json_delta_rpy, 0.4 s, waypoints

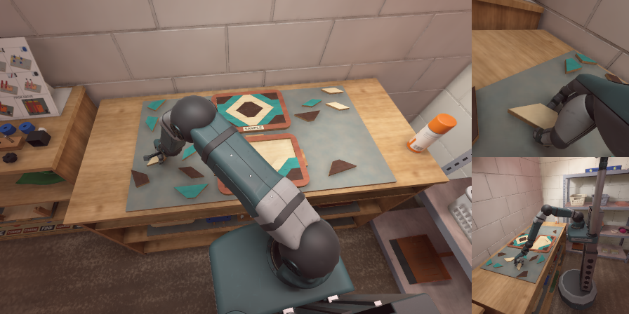R 597 380 27, -6 31 -95, 99 17 -1, 22, tips 16 21 124, 16 73 124, 6 43 72. Base. Head -13 57. Camera 8 158 855, 53 -12 -84, -22 -98 0

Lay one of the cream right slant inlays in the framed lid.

{"arm": {"position": {"x": -1.1, "y": -1.3, "z": -0.8}, "rotation": {"roll": 8.9, "pitch": 1.7, "yaw": -9.2}, "grip": 0.05, "thumb": {"thumb_x": 0.2, "thumb_y": 9.5, "thumb_z": -1.0}, "index": {"index_x": 0.0, "index_y": -8.2, "index_z": -1.0}, "middle": {"middle_x": 0.0, "middle_y": 0.0, "middle_z": -4.6}}}
